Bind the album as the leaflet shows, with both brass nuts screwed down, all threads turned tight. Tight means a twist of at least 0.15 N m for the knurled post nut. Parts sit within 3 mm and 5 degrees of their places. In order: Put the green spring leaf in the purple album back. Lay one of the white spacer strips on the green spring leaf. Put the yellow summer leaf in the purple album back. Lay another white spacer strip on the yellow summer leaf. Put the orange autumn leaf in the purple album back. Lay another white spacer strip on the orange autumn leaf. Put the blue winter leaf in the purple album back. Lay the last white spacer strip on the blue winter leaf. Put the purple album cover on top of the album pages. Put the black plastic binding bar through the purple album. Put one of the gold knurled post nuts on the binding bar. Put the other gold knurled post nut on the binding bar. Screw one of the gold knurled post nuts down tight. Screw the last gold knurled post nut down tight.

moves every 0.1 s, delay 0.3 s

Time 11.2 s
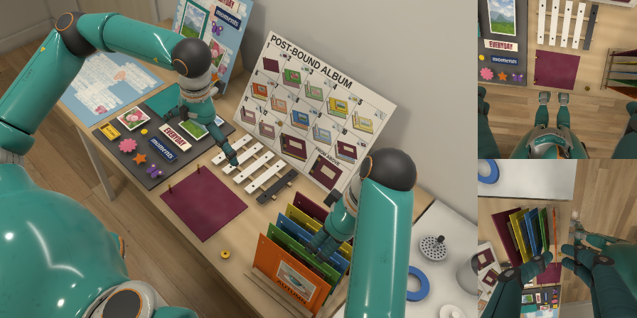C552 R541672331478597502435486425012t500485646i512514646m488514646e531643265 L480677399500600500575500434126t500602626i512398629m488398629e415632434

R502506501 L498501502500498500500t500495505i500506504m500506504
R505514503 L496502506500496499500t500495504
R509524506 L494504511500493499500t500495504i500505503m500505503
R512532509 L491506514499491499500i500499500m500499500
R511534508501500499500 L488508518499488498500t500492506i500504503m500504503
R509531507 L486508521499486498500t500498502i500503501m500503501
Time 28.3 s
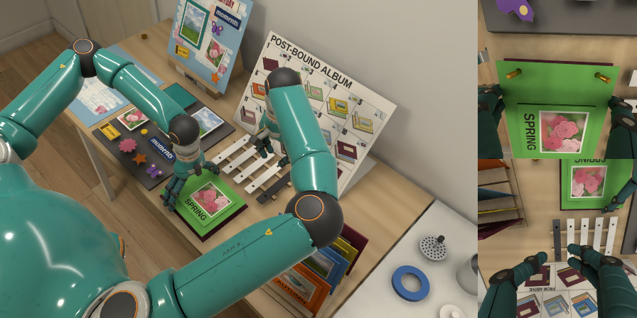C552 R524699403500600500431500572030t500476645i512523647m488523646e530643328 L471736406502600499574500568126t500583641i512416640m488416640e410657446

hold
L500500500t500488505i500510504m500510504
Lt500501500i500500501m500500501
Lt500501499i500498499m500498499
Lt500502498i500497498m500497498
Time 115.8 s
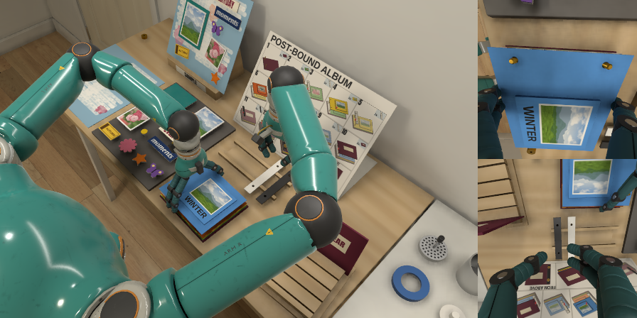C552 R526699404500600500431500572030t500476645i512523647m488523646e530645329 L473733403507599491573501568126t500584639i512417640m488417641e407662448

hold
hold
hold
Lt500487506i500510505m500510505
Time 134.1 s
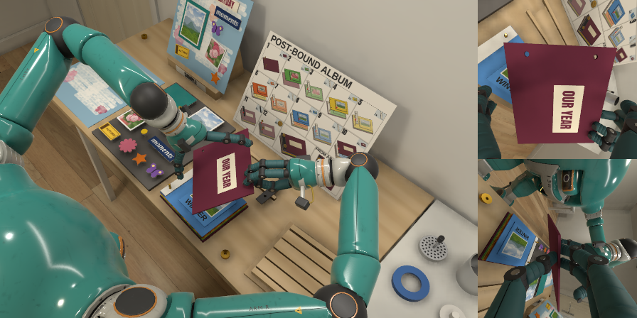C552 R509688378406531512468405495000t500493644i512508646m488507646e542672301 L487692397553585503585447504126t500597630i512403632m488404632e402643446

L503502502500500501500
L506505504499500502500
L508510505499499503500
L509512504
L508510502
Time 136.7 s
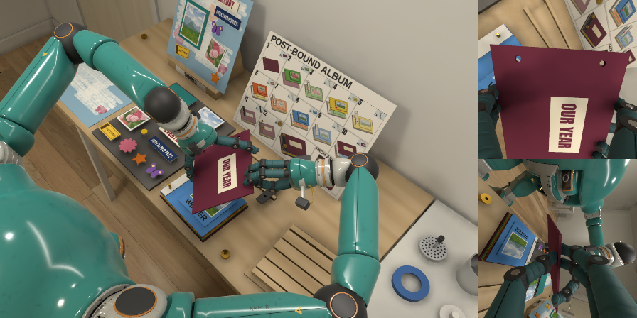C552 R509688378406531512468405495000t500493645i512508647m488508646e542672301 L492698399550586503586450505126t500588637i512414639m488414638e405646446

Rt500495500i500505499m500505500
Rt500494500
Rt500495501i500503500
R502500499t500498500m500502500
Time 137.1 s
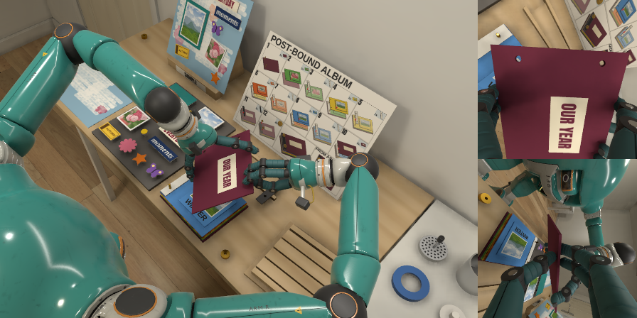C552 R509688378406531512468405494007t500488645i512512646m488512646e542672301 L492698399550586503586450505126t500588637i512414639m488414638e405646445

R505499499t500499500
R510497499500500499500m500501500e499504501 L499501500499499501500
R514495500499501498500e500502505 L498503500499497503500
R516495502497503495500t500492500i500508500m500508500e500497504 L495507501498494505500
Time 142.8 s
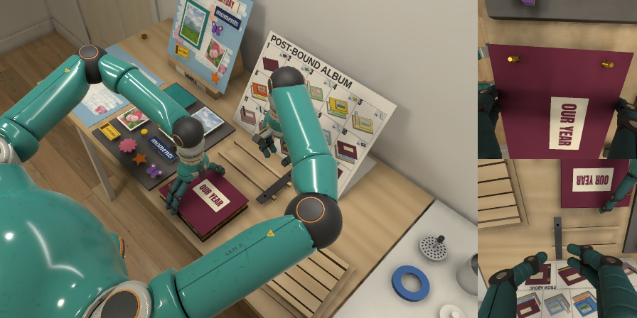C552 R526699404500600500431500572030t500476645i512523646m488523646e531646329 L473734403502600498573500568126t500590636i512412637m488412638e412661445

L500497500i500499500m500498499
R500501500 L500492500t500501499i500499499
R501505501 L500485500i500499499m500498499
R502511503 L498478501i500499499
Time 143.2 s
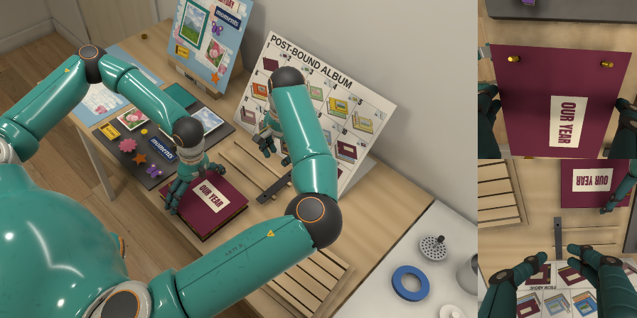C552 R526699404500600500431500572030t500476645i512523646m488523646e531646329 L473734403502600498573500568126t500592634i512410636m488411636e412661445

R503520505 L495472505t500501500i500499499
R504528507 L491467510t500498502i500503503m500504503e486479503
R505534508 L487463517500501500500t500490508i500511508m500512508e477477506
R505536507 L482463524t500488508i500511508m500512508e470480508
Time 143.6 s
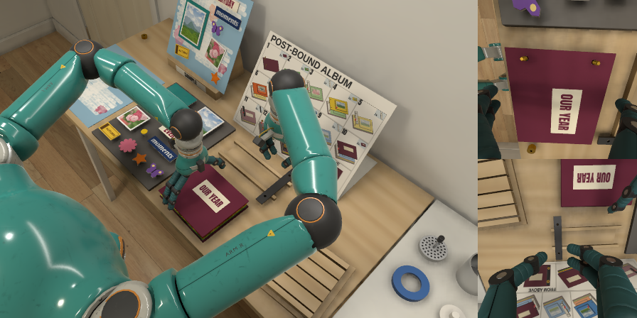C552 R527704405500600500431500572030t500476645i512523646m488523646e531649331 L472725404502600498573500568126t500593633i512409635m488409635e410656446

R504534505 L478468530501503498500t500496503i500505503m500504503
R502528504501500500500 L477474536502504497500t500493503i500506503m500505502
R501524502 L477481541503506496500t500498501i500503502m500502501
R500519500 L477486545503508495500t500497502i500503502m500503502
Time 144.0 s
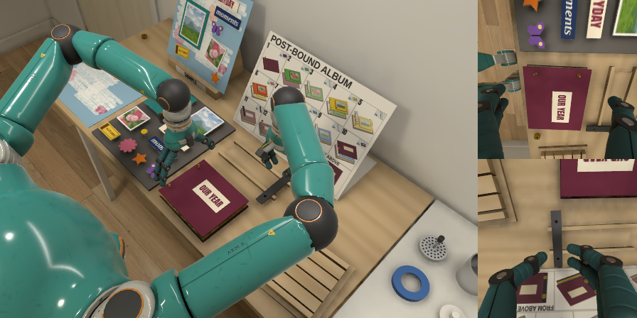C552 R529719407500600499431501572030t500476645i512523646m488523646e531656333 L465709414504600499575498566126t500583641i512418642m488419642e397648449

R500513500 L477489547503508494500
R500508500 L477490547504508494500t500497502i500504502
L479491542504507495500t500486506i500513505m500511504e461498498
R500501500 L482492536503506496500t500498501i500503501m500502501e468496496
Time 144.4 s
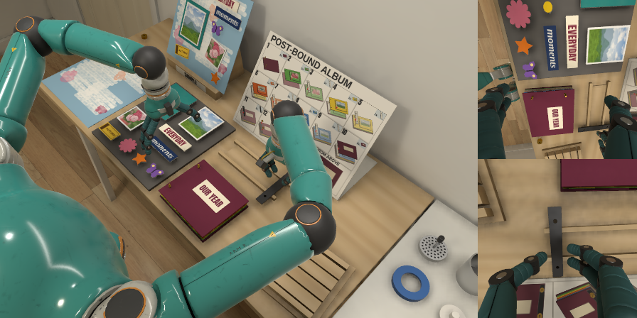C552 R529728408500600500431500572030t500476645i512523646m488523646e532661334 L454702434511599502581489558126t500580642i512421644m488421644e376647452

L488494525502505497500t500503499i500497499m500498500e479499497
R500500500 L493496516501503498500m500495498
L497498507
L499500502i500498499
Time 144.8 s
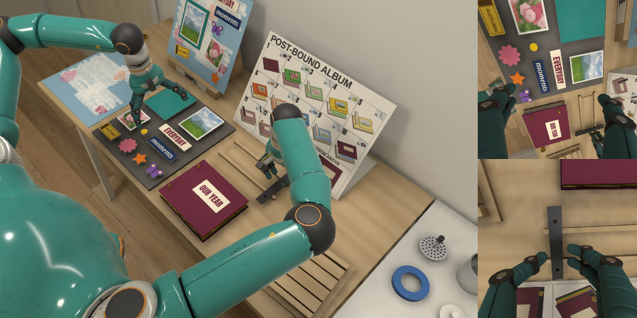C552 R529729408500600500431500572030t500476645i512523646m488523646e532662334 L447698449518598505585481549126t500576645i512426646m488425646e362646451

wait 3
Lt500499500
Lt500498501i500502501m500502501
Lt500497502i500503502m500503502
Lt500497502i500504502m500503502
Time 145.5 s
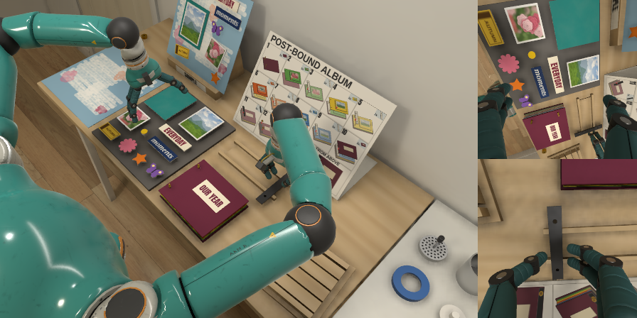C552 R529729408500600500431500572030t500476645i512523646m488523646e532662334 L446698451519598505585481548126t500579644i512422645m488423644e360647451

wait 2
Lt500499500
hold
R500501500 Lt500495500i500505500m500505500
R500504500 Lt500488500i500513500m500513500
R500508500e499499502 Lt500488500i500512500m500512500
R500511500500501501500e499501503 Lt500490500i500511500m500511500
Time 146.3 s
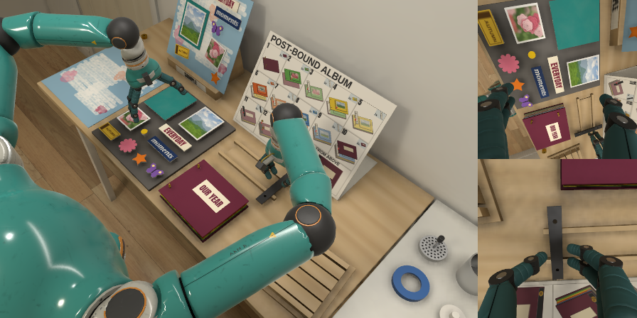C552 R529729408500600500431500572030t500476645i512523646m488523646e532662334 L446698451519598505585481548126t500575645i512426646m488426646e361647451

R499512500e500506501 Lt500493500i500511500m500512500
R499513500 Lt500495500i500512500m500512500
R500511500 Lt500495500i500511500m500512500
R500508500 Lt500494499i500512496m500512496
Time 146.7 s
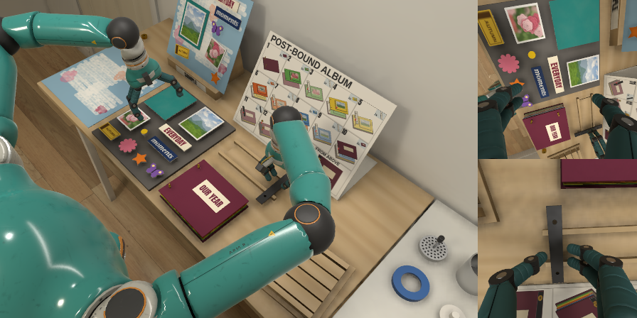C552 R529732408499600500431500573030t500476645i512523646m488523646e532663334 L446698451519598505585481548103t500561646i512441647m488441647e360646451

R500506500 Lt500492500i500512492m500512492
Lt500491500i500513486m500513485
Lt500491498i500512488m500512488
Rt500503500i500497500m500497500 Lt500491494i500511492m500510492
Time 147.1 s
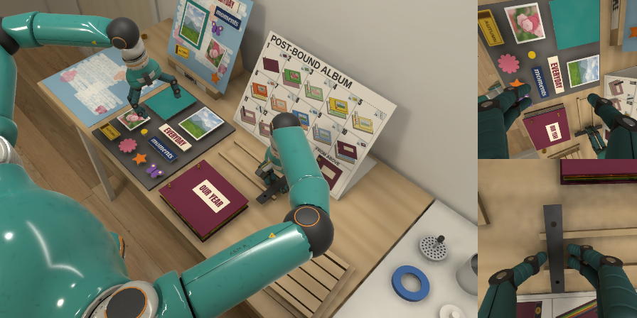C552 R529737408499600500431499573030t500476645i512523646m488523646e531665334 L446698451519598505585481548080t500554646i512457645m488457645e361646451

Rt500504500i500496500m500496500 Lt500491490i500508496m500503497
Lt500489487i500503499m500504499
Rt500504500i500496500m500496500 Lt500489489i500503500m500504500
Rt500500501i500500501m500500501 Lt500491494
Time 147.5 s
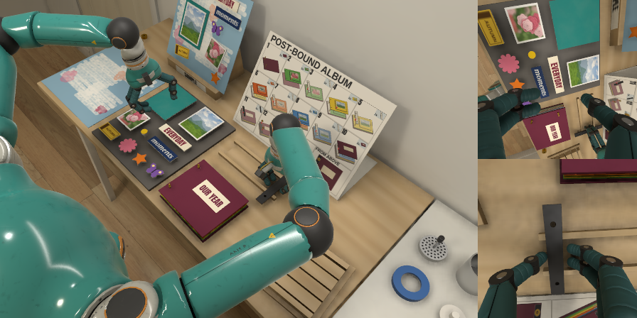C552 R529737408499600500431499573027t500477645i512522646m488521646e532665334 L446698451519598505585481548053t500542642i512472631m488471631e360646451

Rt500506498i500495499m500495499 Lt500493498i500501500m500502500
Rt500513494i500490496m500490496 Lt500504504i500502500m500502500
Rt500518492i500486495m500486495 Lt500499500i500505498m500505498
Rt500516493 Lt500497499i500500499m500499500
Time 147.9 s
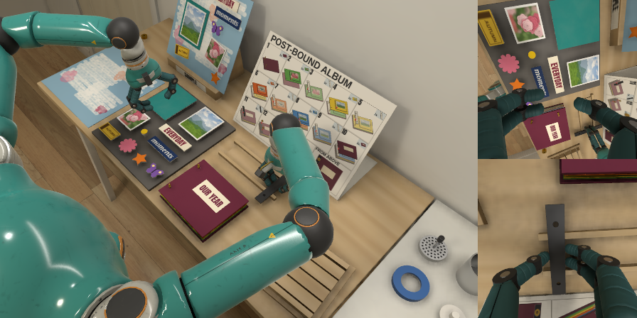C552 R529737408499600500431499573023t500480646i512519647m488519647e532665334 L446698451519598505585481548037t500529630i512475631m488475631e360646451

R500497500t500516493i500486495m500486495 Li500499500m500499500
R500493500t500516494
R500485500
R499480500
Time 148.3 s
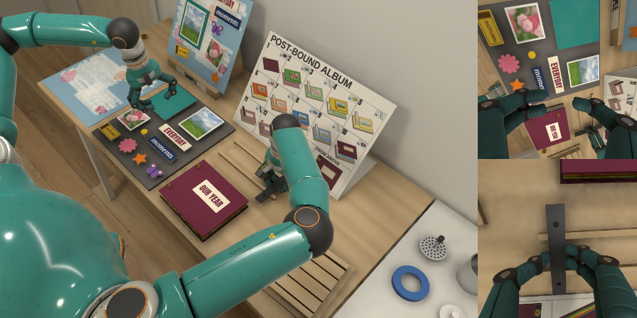C552 R529737408499600500431499573019t500482644i512518646m488518646e532665334 L446698451519598505585481548033t500527630i512478630m488477630e361646451

R494478500
R487478500
R476484500
R466490500499500500500e496491505
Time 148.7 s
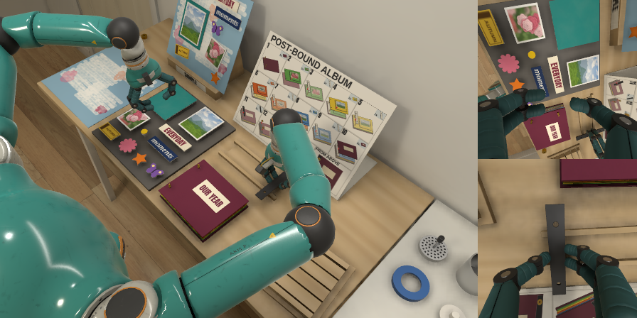C552 R529730408499600500431499573019t500482644i512518646m488517646e532661334 L446698451519598505585481548032t500526630i512476630m488476630e360646451

R458496500499501500500e494492509
R453499500e493494510
R450500500
R450501500
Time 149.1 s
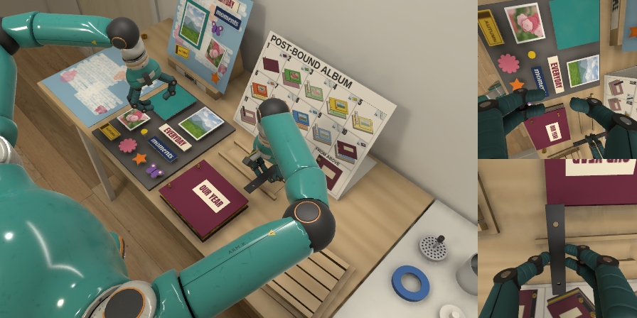C552 R517724408500600500432500573019t500482644i512518646m488517646e530657336 L446698451519598505585481548032t500526630i512476630m488476630e361646451

R451500501
R451500501500501500500
R452501500e484497520
R455501500500501501500e483495519
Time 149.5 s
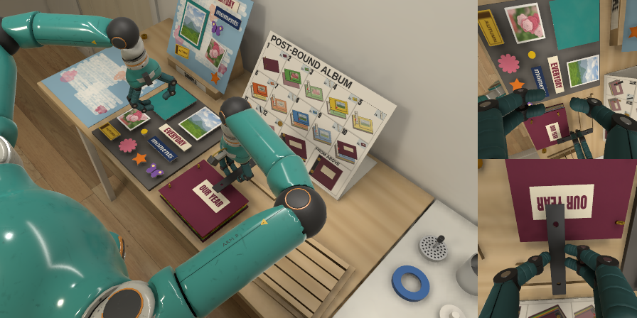C552 R495724408500600500432500573019t500482644i512518646m488517646e526656342 L446698451519598505585481548032t500526630i512476630m488476630e361646451

R463502500e485498516
R472503500e488501513
R483505500
R492504500
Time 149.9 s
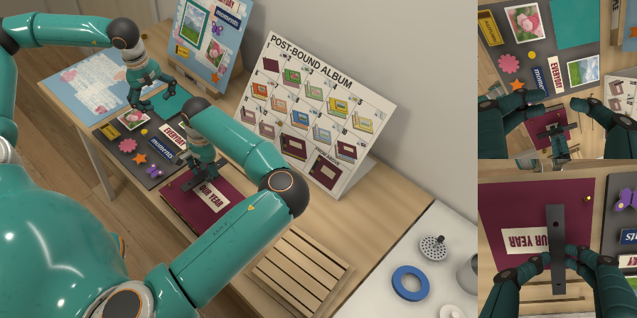C552 R477724409500600500433500574019t500482644i512518646m488517646e520655349 L446698451519598505585481548032t500526630i512476630m488476630e361646451

hold
hold
hold
R498501502
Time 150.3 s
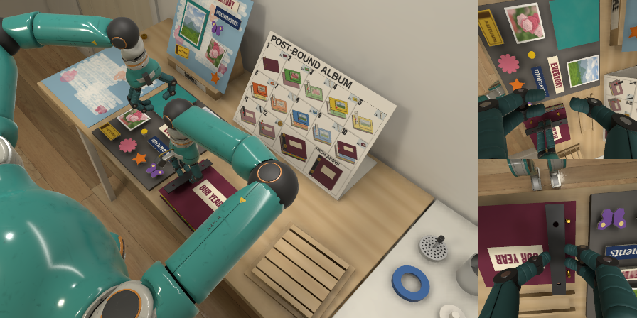C552 R468726409499600500433500574019t500482644i512518646m488517646e516656353 L446698451519598505585481548032t500526630i512476630m488476630e361647451

R496501504
R494501506
R493501507
R494503506
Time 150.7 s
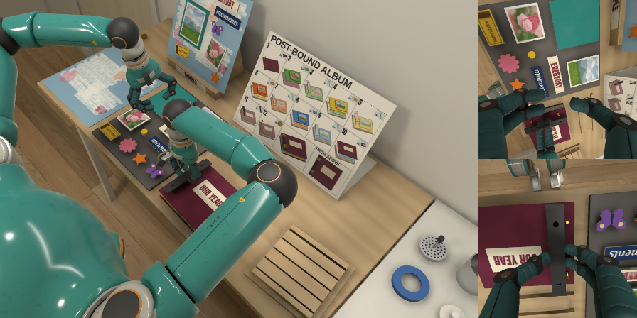C552 R467726410499600500433499574019t500482644i512518646m488517646e516656354 L446698451519598505585481548032t500526630i512476630m488476630e361647451

R497504504
R499505502
R500505500
R500504499
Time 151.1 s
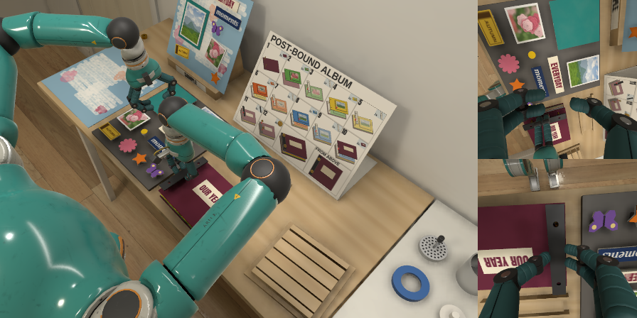C552 R465727412499600500433500574019t500482644i512518646m488517646e513657356 L446698451519598505585481548032t500526630i512476630m488476630e361647451

R500503500
hold
hold
hold
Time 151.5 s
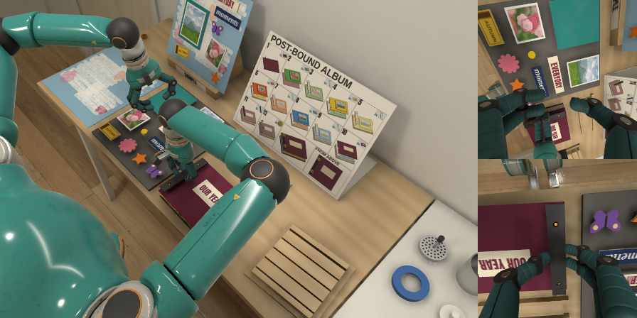C552 R465729412499600500433499574019t500482644i512518646m488517646e513659356 L446698451519598505585481548032t500526630i512476630m488476630e361647451

Rt500508497i500493498m500493498
Rt500501500i500499500m500499500
Rt500499500i500501500m500501500
Rt500498500i500503500m500503500
Rt500497500i500504500m500504500
hold
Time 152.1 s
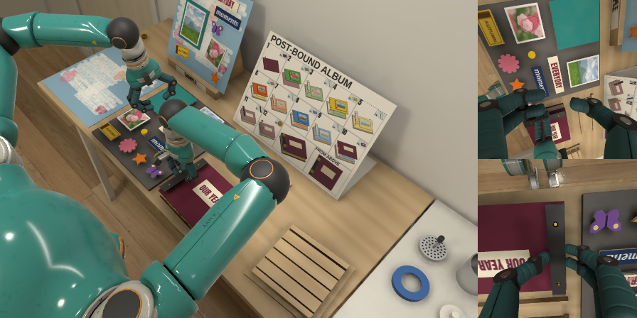C552 R465729412499600500433499574021t500480645i512519646m488519646e513659357 L446698451519598505585481548032t500526630i512476630m488476630e361647451

Rt500497500m500503500
Ri500502500m500502500
Rt500498500m500502500
hold
R500498500t500499500i500501500
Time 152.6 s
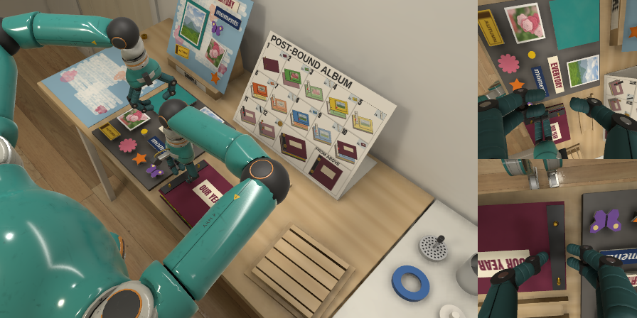C552 R465729412499600500433499574030t500476645i512523646m488523646e513659357 L446698451519598505585481548032t500526630i512476630m488476630e361647451

R500494500
R500489498500498500500
R502484495500496500500
R506482488500491500500t500499500
R512483478500484499500
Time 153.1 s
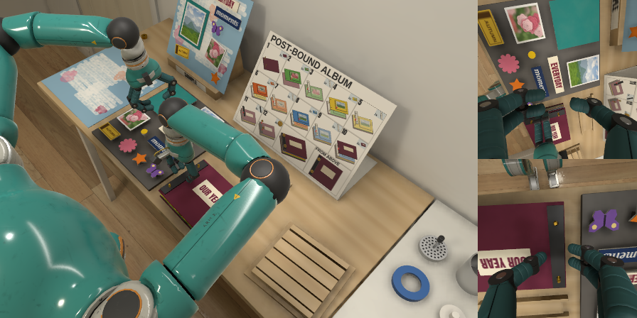C552 R465727412499600500432499574032t500475645i512524646m488524646e513657356 L446698451519598505585481548032t500526630i512476630m488476630e361647451

R518489465499477499500e523489473
R524494455499470500500
R527498448500466500500
R528501445500465500500
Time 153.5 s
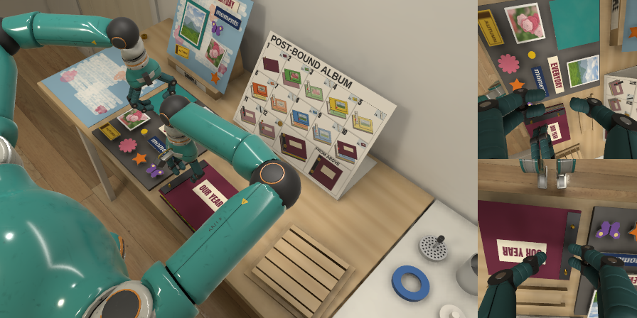C552 R470720403500600500417500556033t500474645i512524646m488524646e520653348 L446698451519598505585481548032t500526630i512476630m488476630e360646451

R529501445499464499500
R529501445499464499500e523497442
R526502449499464500500
R522505456499464500500
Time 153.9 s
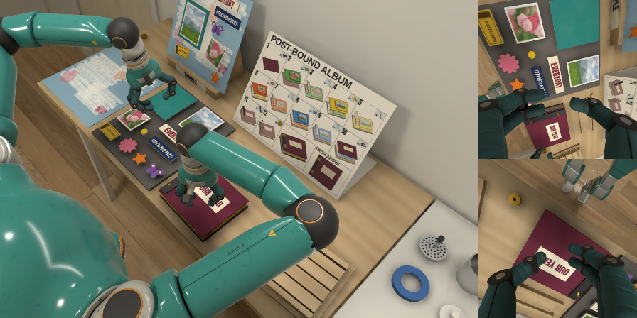C552 R482719379500600501400500506033t500474645i512524646m488524646e534653326 L446698451519598505585481548032t500526630i512476630m488476630e360646451

R517509467500466499500
R511513479500470499500
R506512490499477500500
R502509497499485500500
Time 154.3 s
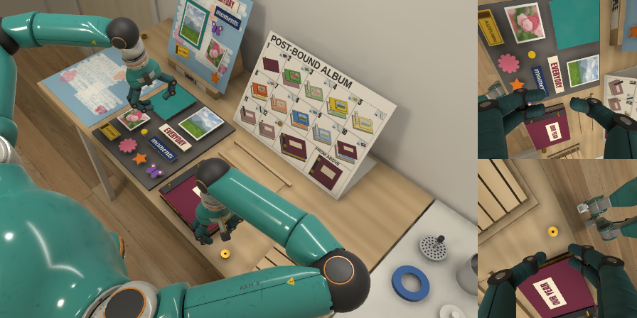C552 R492721360500600501411501454033t500474645i512524646m488524646e540654303 L446698451519598505585481548032t500526630i512476630m488476630e360646451

R500506500500492500500
R500503500500496500500
hold
hold
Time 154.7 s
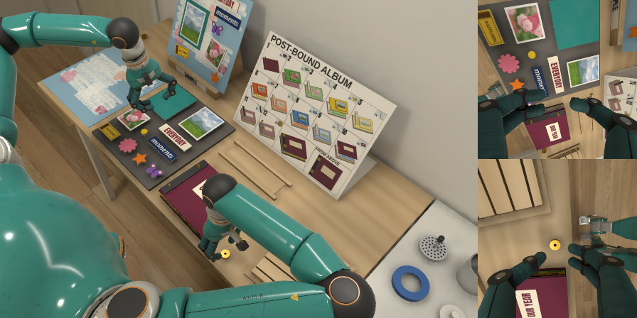C552 R493726357500600500425500433033t500474645i512524646m488524646e540656300 L446698451519598505585481548032t500526630i512476630m488476630e360646451

hold
R501505501
R502510502500501500500
R502515502e500506504
R503518503e501507503
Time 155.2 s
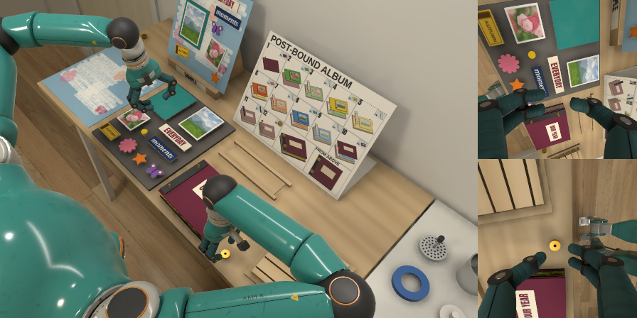C552 R493726357500600500426500433033t500474645i512524646m488524646e541657300 L446698451519598505585481548032t500526630i512476630m488476630e360646451

R502516502e500509504
R500514500e500507503
R500510500
R500507500t500503500i500496500m500496500
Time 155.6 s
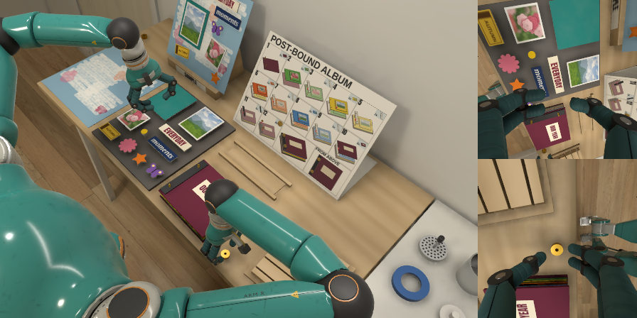C552 R494733358500600500426500433033t500474645i512524646m488524646e541660302 L446698451519598505585481548032t500526630i512476630m488476630e361647451

R500504500t500504500m500495500
Rt500504500i500496500
Rt500504500i500496500m500495500
Rt500504500i500496500m500495500
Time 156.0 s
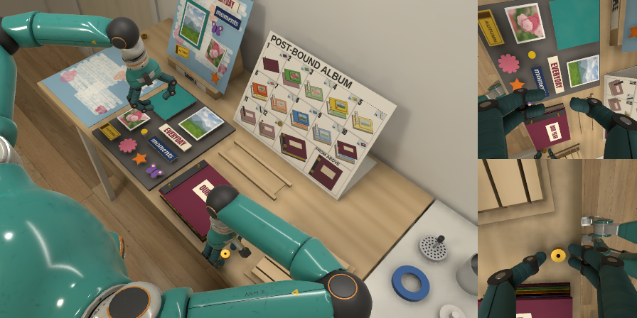C552 R494737358500600500426500433030t500476645i512523646m488523646e541662302 L446698451519598505585481548032t500526630i512476630m488476630e360646451

Rt500504500i500496500m500495500
Rt500504500i500496500m500495500
Rt500504500i500496500m500495500
Rt500499500i500496500m500498500
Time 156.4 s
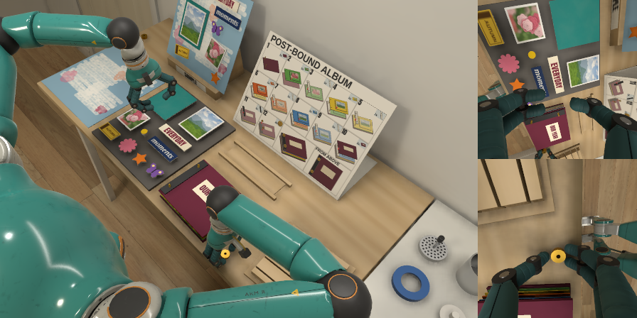C552 R494737358500600500426500433021t500480645i512518646m488518646e541662302 L446698451519598505585481548032t500526630i512476630m488476630e361646451

Rt500501500i500499500
Rt500505498i500498499m500496498
Rt500509497i500496498m500494498
hold
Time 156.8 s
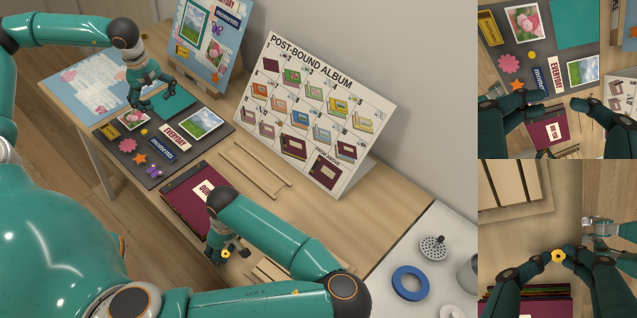C552 R494737358500600500426500433016t500482645i512515647m488514647e541662302 L446698451519598505585481548032t500526630i512476630m488476630e360646451

R500496500i500495498
R500490500m500494498
R500482500
R499475500
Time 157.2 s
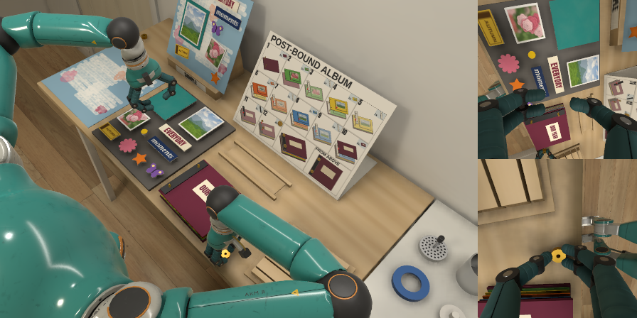C552 R494737358500600500426500433013t500484645i512515646m488513647e541661302 L446698451519598505585481548032t500526630i512476630m488476630e360646451

R495472504499500500500
R490473511
R483480522
R475487531
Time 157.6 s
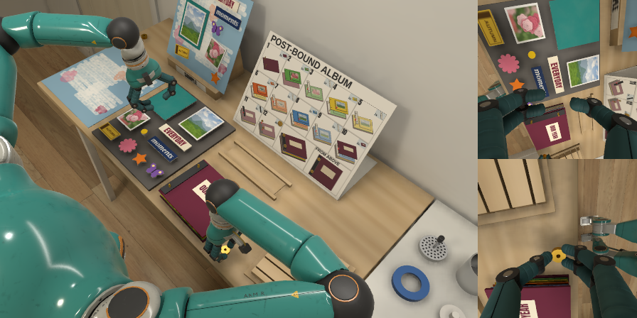C552 R494728358500600500426500433013t500484645i512514646m488513647e540656302 L446698451519598505585481548032t500526630i512476630m488476630e360646451

R467494539e485498557
R463498544e479497560
R461500545
R462500545
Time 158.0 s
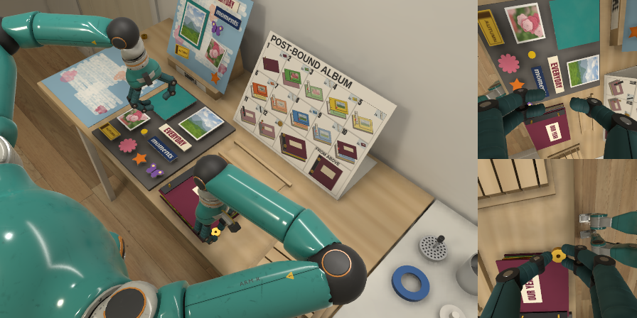C552 R485720369500600500426500433013t500484645i512514646m488513647e536654320 L446698451519598505585481548032t500526630i512476630m488476630e361646451

R462501545t500508497i500494498m500493497
R462500545t500509497i500493498m500492497
R466502540e465501538
R472504533
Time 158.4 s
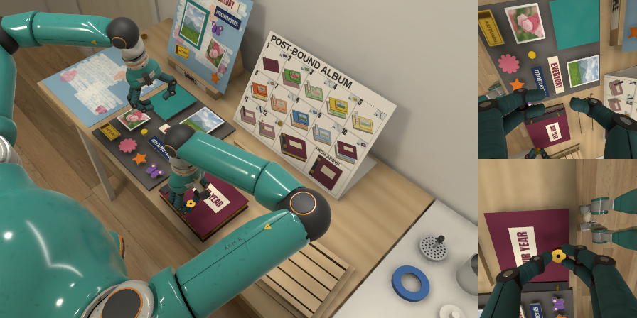C552 R470720387500600499426499433013t500484645i512514646m488513647e527655340 L446698451519598505585481548032t500526630i512476630m488476630e361646451

R480506523i500493497
R488507515
R495507507
R499505501t500506498i500496499m500495498
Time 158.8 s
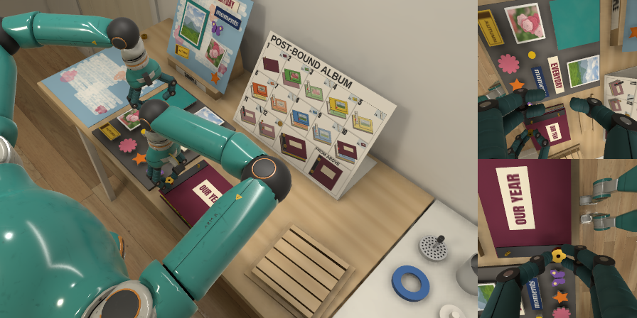C552 R454721406500600499426499433012t500484645i512514646m488513646e510657359 L446698451519598505585481548032t500526630i512476630m488476630e361646451

hold
hold
Ri500495498
hold
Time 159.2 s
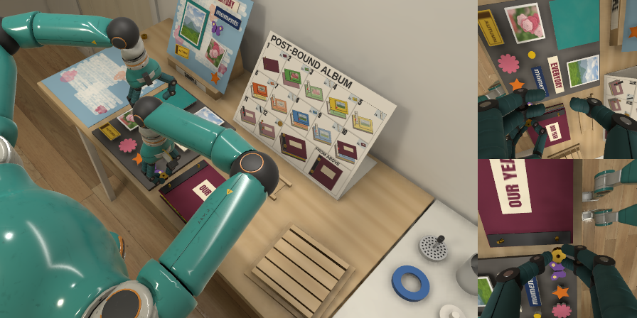C552 R452724408500600499426500433012t500484645i512514646m488513646e508658360 L446698451519598505585481548032t500526630i512476630m488476630e361646451

hold
R502500499
R503500497
R505500495
